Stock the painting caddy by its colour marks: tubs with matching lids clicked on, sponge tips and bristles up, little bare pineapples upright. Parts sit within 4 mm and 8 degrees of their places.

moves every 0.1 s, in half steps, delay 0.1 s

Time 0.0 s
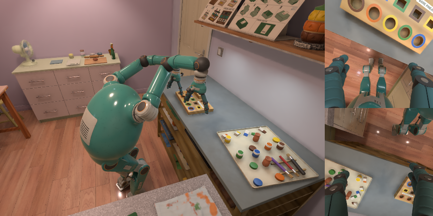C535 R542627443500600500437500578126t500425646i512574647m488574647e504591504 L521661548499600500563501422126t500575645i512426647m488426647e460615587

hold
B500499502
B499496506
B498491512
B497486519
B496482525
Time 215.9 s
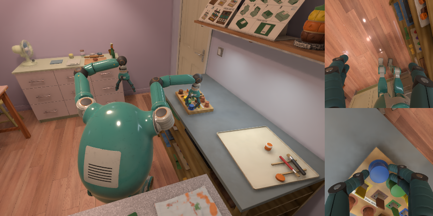C535 R555682525494600502414494551041t500470645i512528646m488530647e485628510 L422661550499600499598501478126t500575645i512426647m488426647e353617528

R501464498
R503444500t500499500
R500436500i500501501
R498452499
R500478500
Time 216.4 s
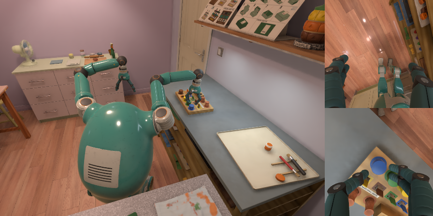C535 R556672525494600502415494552044t500469645i512530646m488530647e486622509 L422661550499600499598501478126t500575645i512426647m488426647e353617528

hold
hold
hold
B501498498
B505494492
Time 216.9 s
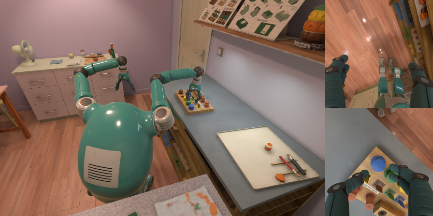C535 R556669525494600502415494552044t500469645i512530647m488530647e486621508 L422661550499600499598501478126t500575645i512426647m488426647e353617528

B511487483
B516480475
B521475468
B524470462
B526467458
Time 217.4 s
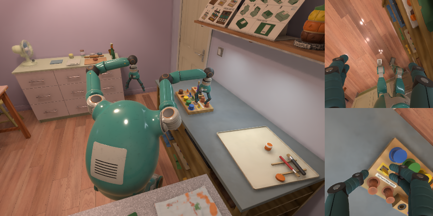C535 R575669520494600502419494559044t500469645i512530647m488530647e502621509 L445661557499600499595501470126t500575645i512426647m488426647e370617538

B527466456
B527465456
B526466458
B524469461
B521474466
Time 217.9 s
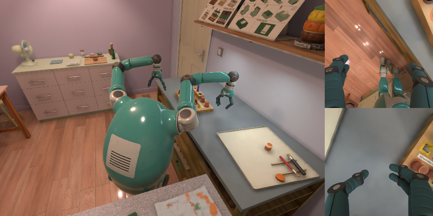C535 R612669505495600503430494571044t500469645i512530647m488530647e537621506 L489661562499600499589501454126t500575645i512426647m488426647e412617556

B517479472
B513485480
B507492489
hold
R494496501
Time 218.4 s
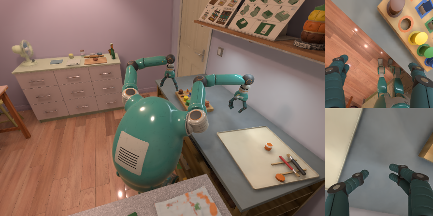C535 R629669495495600504436494577044t500469645i512530647m488530647e557621502 L511661563499600500585501447126t500575645i512426647m488426647e438617564

hold
hold
hold
hold
hold
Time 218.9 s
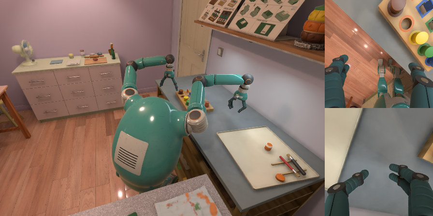C535 R628669495495600504436494577044t500469645i512530647m488530647e557621502 L510661563499600500585501448126t500575645i512426647m488426647e437617563

R506490487500506500500t500502500i500497500m500497500
R515480473497514500500t500510500i500494500m500495500
R526478454494524501500t500505500m500495500e527484489
R532484436494532501500t500505500i500494500m500495500e537468481
R535490430496536499500t500503500i500494500m500495500e539474481
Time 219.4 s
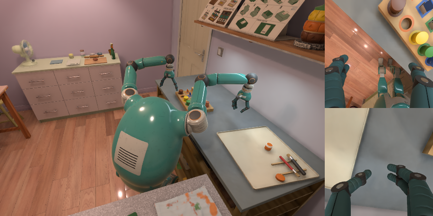C535 R632665488495600502447496585033t500475645i512525647m488525647e560619501 L510661563499600500585501448126t500575645i512426647m488426647e437618563

R535492433494538498500i500498499m500498499e538492485
R534496437493536499500t500509498i500493498m500493498e543504486
R533498439493536499500t500502499i500497499m500497499e542500483
R531498440493538499500t500506498i500493499m500494499e536504485
R529498443493536496500t500497501i500502501m500501501
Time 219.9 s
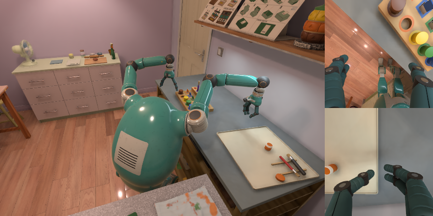C535 R640664471496600498476501597020t500482644i512519646m488519645e572615496 L510661563499600500585501448126t500575645i512426647m488426647e437617563

R528500445493536496500
R528502448494536498500
R528502448494536498500
R528502448494536495500
R527502449494536495500
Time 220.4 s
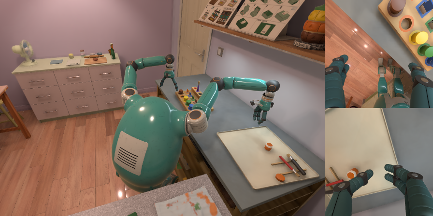C535 R649664454497600493515507599024t500479645i512520646m488520646e583618491 L510661563499600500585501448126t500575645i512426647m488426647e437617563

R527504449495538496500
R527504449495538496500
R527504449494536495500
R527506449494536495500
R527506449494536495500
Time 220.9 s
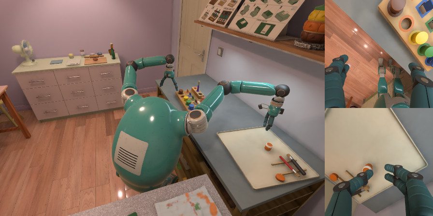C535 R656664440498599489548511587024t500479645i512520646m488520646e593621485 L510661563499600500585501448126t500575645i512426647m488426647e437617563

R527506449495536493500
R525506448495536493500
R526508446495536493500
R528510448494536492500
R529510446494536492500
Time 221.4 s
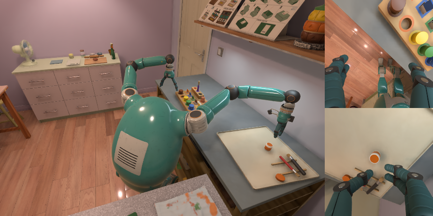C535 R663666425499599484576511564024t500479645i512520646m488520646e602625476 L510661563499600500585501448126t500575645i512426647m488426647e437617563

R529510446495536493500e531506463
R529512443496536492500
R530516442495536491500
R530520439495536491500
R531522437496534492500
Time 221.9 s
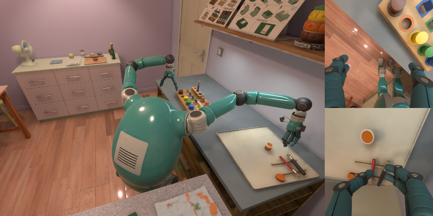C535 R671670410500598480594507534024t500479645i512520646m488520646e611628465 L510661563499600500585501448126t500575645i512426647m488426647e437617563

R534530437496534492500
R531538440495532491500
R522540458496526492500
R512534476497518495500
R505520491
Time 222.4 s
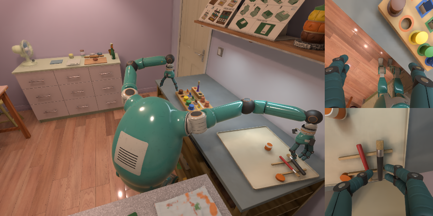C535 R679679395500597476600501506024t500479645i512520646m488520646e618634452 L510661563499600500585501448126t500575645i512426647m488426647e437617563

R501508498500502500500
hold
hold
R500512503
R500526503500498497500
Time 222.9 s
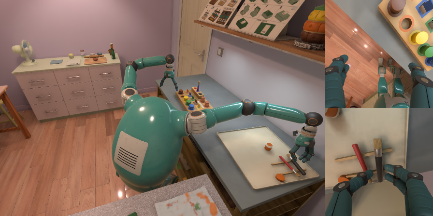C535 R679681394500597476600500503024t500479645i512520646m488520646e618636451 L510661563499600500585501448126t500575645i512426647m488426647e437617563

R502530501
R502526501
R500522500
R500520500
R500512500
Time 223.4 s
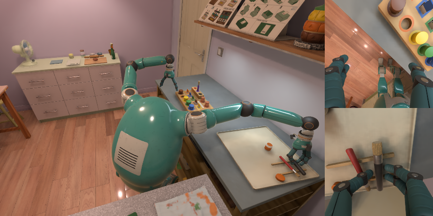C535 R679688395502597476600499504024t500479645i512520646m488520646e618640453 L510661563499600500585501448126t500575645i512426647m488426647e437617563

hold
hold
Rt500503500i500496500m500497500
Rt500504500i500495500m500496500
Rt500504500i500495500m500496500
Rt500504500i500495500m500496500
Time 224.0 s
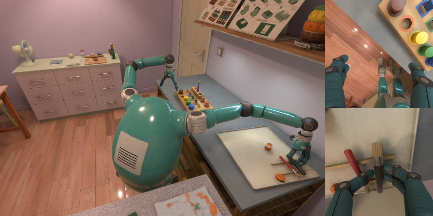C535 R679689395502597476600499504018t500482645i512517647m488517646e618640453 L510661563499600500585501448126t500575645i512426647m488426647e437617563

Rt500504500i500495500m500496500
Rt500499500i500499500m500499500
Rt500503499i500498499m500498499
Rt500506497i500496498m500496498
R500498500t500510496i500494497m500495498
R500490500t500509497m500495498
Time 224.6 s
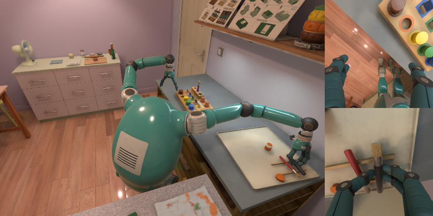C535 R679689395502597476600499504014t500483645i512514647m488515646e618640453 L510661563499600500585501448126t500575645i512426647m488426647e437617563

R500478500i500494498m500494498
R500468500
R500462500
R500474500
hold
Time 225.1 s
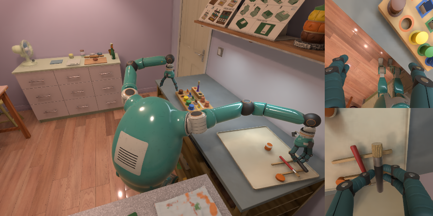C535 R679682395502597476600499504013t500484645i512515646m488515646e618637452 L510661563499600500585501448126t500575645i512426647m488426647e437617563

hold
hold
R500474500
R500448500
R500440500
R500446500
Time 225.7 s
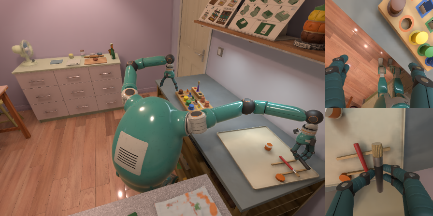C535 R679676395502597476600499504013t500484645i512515646m488515646e618633451 L510661563499600500585501448126t500575645i512426647m488426647e437617563

R500466500
hold
hold
hold
R499500502
B500500501
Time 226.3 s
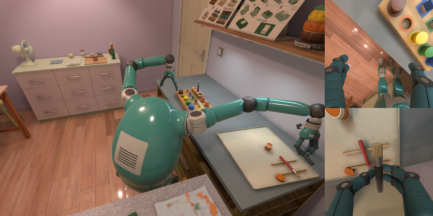C535 R679669395502597476600499504013t500484645i512515646m488515646e618629450 L510661563499600500585501448126t500575645i512426647m488426647e437617563

R500500500 B499500511
B498500528
B498499544
B498499549
B498499542
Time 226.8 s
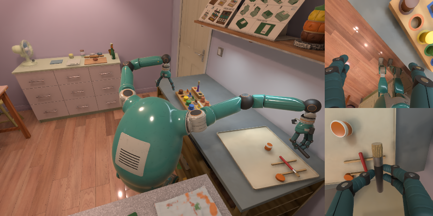C535 R682669409504597476599499512013t500484645i512515646m488515646e616629460 L500661564499600500589501454126t500575645i512426647m488426647e427617559

B499499526
hold
hold
hold
hold
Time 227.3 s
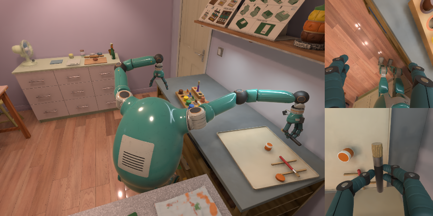C535 R683669426505597476598499520013t500484645i512515646m488515646e614630471 L489661564499600499592501462126t500575645i512426647m488426647e417617554

hold
hold
R492486509505502497500
R482474524509506495500
R466468544518510494500
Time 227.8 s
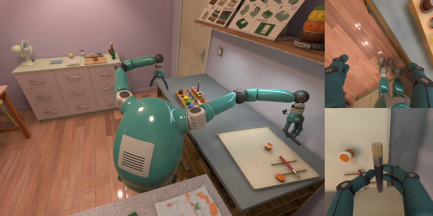C535 R682667427507598479598497519013t500484645i512515646m488515646e613629472 L489661564499600499592501462126t500575645i512426647m488426647e417617554

R452468564526512493500
R444472573532512496500
R442478576534510497500
R443482578535508495500e447450542
R444484576537508497500e439438535
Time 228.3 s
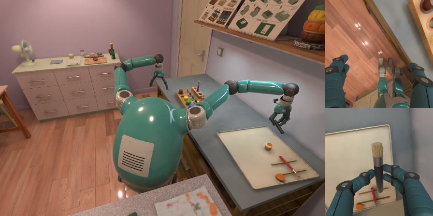C535 R668660447511599505599488507013t500484645i512515646m488515646e603620484 L489661565499600499592501462126t500575645i512426647m488426647e417617554

R443486575535508498500e444448529
R443488575534506500500e444456526
R443490578536504501500e438444518
R440490578536502501500e437444513
R439490579536502501500
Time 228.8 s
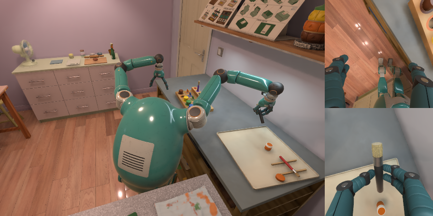C535 R653656469515592537599486496013t500484645i512515646m488515646e586605492 L489661565499600499592501462126t500575645i512426647m488426647e417617554

R439494582534500503500
R439496582533498504500
R439494582531496503500
R439494582529494503500
R439496582527492505500
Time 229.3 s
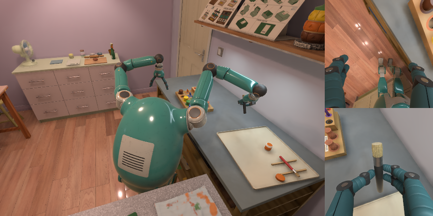C535 R636654492513576564599489494013t500484645i512515646m488515646e570597497 L489661565499600499592501462126t500575645i512426647m488426647e417617554

R441498584527490505500
R441500584525488505500
R441500584522486505500
R442498582520484504500
R441500584519482503500
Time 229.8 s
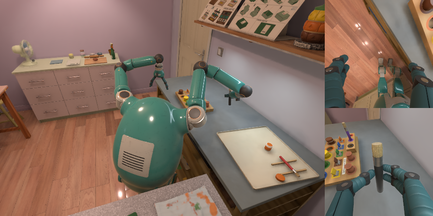C535 R619653516502559581600494502013t500484645i512515646m488515646e556596500 L489661565499600499592501462126t500575645i512426647m488426647e417617554

R441502584519482503500
R441502584519480505500
R441504584518480507500e471518513
R442506585516478506500e472522515
R442508585516478506500
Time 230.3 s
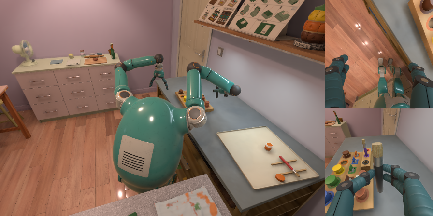C535 R603654539484544588598496520013t500484645i512515646m488515646e545598503 L489661564499600499592501462126t500575645i512426647m488426647e417617554

R442510585515478507500
R442512585515476507500
R445518582515476507500
R449524574512476507500
R462526555508480506500
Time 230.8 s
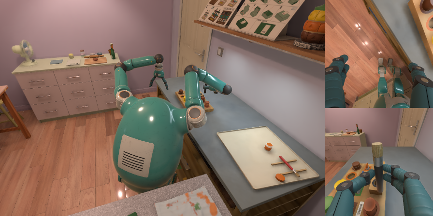C535 R586657563462530587591498541013t500484645i512515646m488515646e542604506 L489661565499600499592501462126t500575645i512426647m488426647e417617554

R479526532503488505500
R491516514502494504500
hold
hold
R500510497
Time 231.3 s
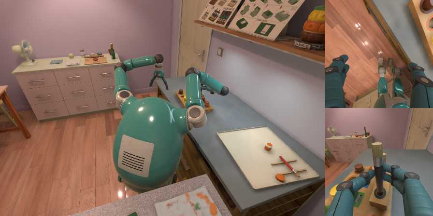C535 R582661569453526584587500549013t500484645i512515646m488515646e545609508 L489661565499600499592501462126t500575645i512426647m488426647e417617554

R498520499
R500522500
R500522500
R500524500
R500528500
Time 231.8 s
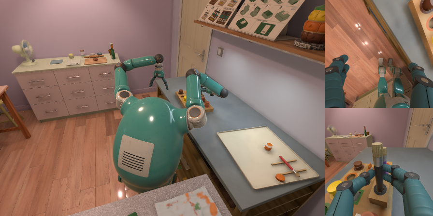C535 R582667569453526584587500548013t500484645i512515646m488515646e546612509 L489661565499600499592501462126t500575645i512426647m488426647e417617554

R500530500
R500526500e499522507
R500516500
R500506500497500500500
hold
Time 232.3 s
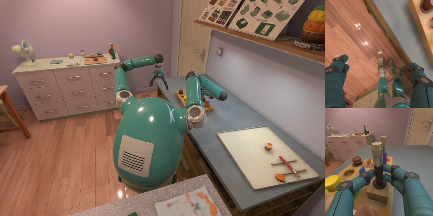C535 R582673569453526584587500549013t500484645i512515646m488515646e547617511 L489661565499600499592501462126t500575645i512426647m488426647e417618554

R500500500500500500500
Rt500506498i500495499m500496499
Rt500502500i500498500m500498500
Rt500499500i500501500m500501500
Rt500498500i500502500m500502500
Rt500497500i500503500m500504500
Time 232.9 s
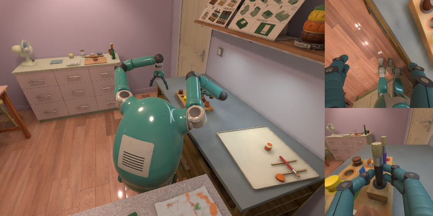C535 R582672569453527584587500548016t500483646i512516647m488516647e547616511 L489661564499600499592501462126t500575645i512426647m488426647e417618554

Rt500496500i500504500m500505500
Rt500495500i500505500
Rm500503500
hold
hold
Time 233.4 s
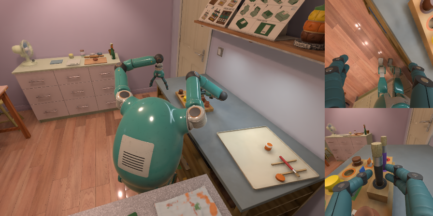C535 R582673569453527584588500548027t500477645i512521647m488521647e547616511 L489661565499600499592501462126t500575645i512426647m488426647e417618554

R501500498i500501500
R507496488
R514492477
R514484477
R508480484
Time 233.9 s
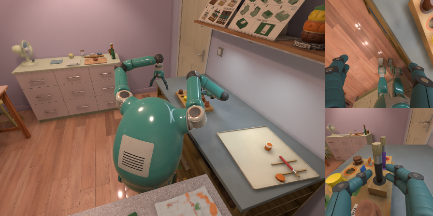C535 R584671566453527584588500548028t500477645i512522647m488522647e548616511 L489661565499600499592501462126t500575645i512426647m488426647e417618554

R505488491
hold
hold
hold
hold
Re489518507
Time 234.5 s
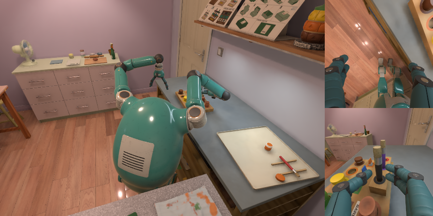C535 R585669564453527584587500548028t500477645i512522647m488522647e548614510 L489661565499600499592501462126t500575645i512426647m488426647e417618554

Re473540514
Re470556517
Re472558515
Re478556511
Re486542507
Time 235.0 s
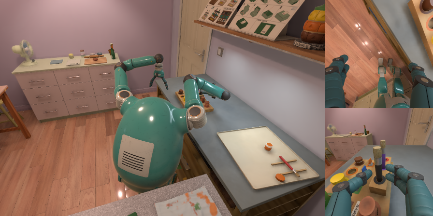C535 R585669564453527584587500548028t500477645i512522647m488522647e543624513 L489661565499600500592501462126t500575645i512426647m488426647e417617554

hold
hold
hold
hold
R501498498t500501500i500498500m500499500
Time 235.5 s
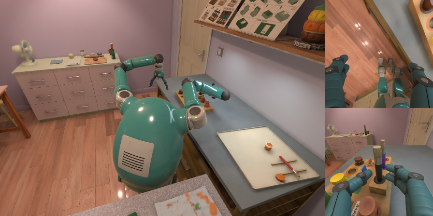C535 R585669564453527584587500548028t500477645i512522647m488522647e541630514 L489661565499600499592501462126t500575645i512426647m488426647e417617554

R507490485499500494500e508476496
R517482467502498488500t500505499i500496499m500496499e521454494
R530482442504494480500t500501500i500499500m500499500e541434485 Le498496499
R538486420503492471500t500504499i500497499m500497499e555426478
R543488411504490467500t500502500i500498500m500498500e557434475
